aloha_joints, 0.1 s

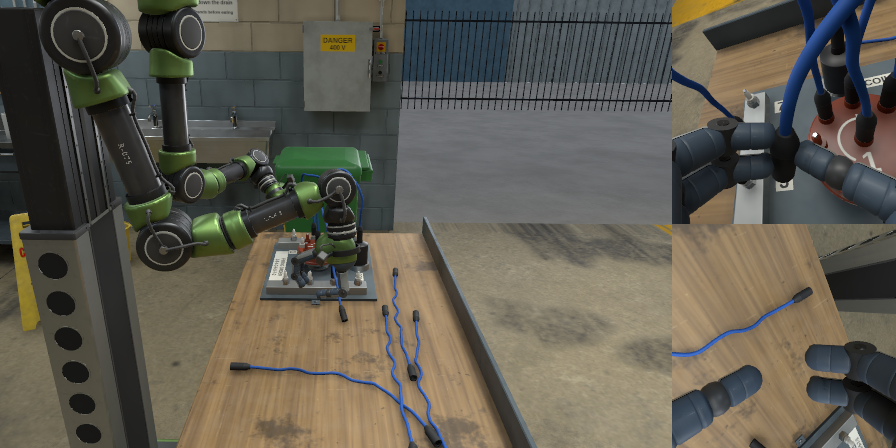R joints -12 7 104 -12 -105 -153, 435 -144 224, -50 5 -87, -81 34 48, 26, tips 0 -22 130, 12 21 130, -12 21 131. L joints 64 -10 102 48 -103 -2, 394 472 184, 82 14 -56, -9 -93 -37, 10, tips 0 14 129, 12 -13 129, -12 -13 131. Torso joints 813. Base. Camera 492 -1095 750, 0 93 -36, 100 1 1
[1.124, -0.177, 1.788, 0.837, -1.790, -0.038, 0.08, 0.000, 0.014, 0.129, 0.012, -0.013, 0.129, -0.012, -0.013, 0.131, -0.215, 0.122, 1.809, -0.214, -1.827, -2.675, 0.21, 0.000, -0.022, 0.130, 0.012, 0.021, 0.130, -0.012, 0.021, 0.131, 0.813, 0.000, 0.000, 0.000]

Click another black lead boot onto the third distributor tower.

[1.183, -0.139, 1.685, 1.134, -1.874, 0.085, 0.00, 0.000, 0.000, 0.121, 0.012, -0.001, 0.122, -0.012, 0.003, 0.119, -0.215, 0.122, 1.810, -0.214, -1.826, -2.675, 0.20, 0.000, -0.022, 0.129, 0.012, 0.021, 0.130, -0.012, 0.021, 0.131, 0.813, 0.000, 0.000, 0.000]
